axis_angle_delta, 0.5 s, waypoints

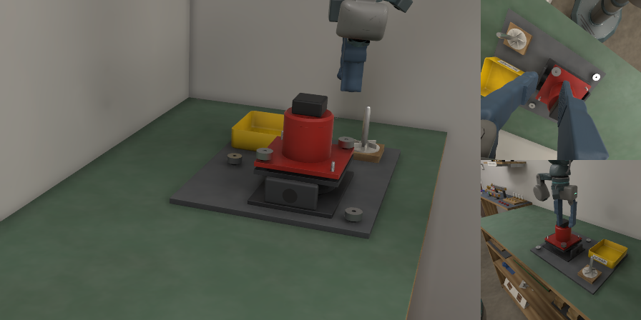R 540 49 190, 0 0 -100, -52 85 0, 41. Camera 40 1086 488, 53 -77 -36, -82 -58 4

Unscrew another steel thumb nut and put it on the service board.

position: -0.2 0.4 -10.3; rotation: -0.20 0.98 0.04 0.2
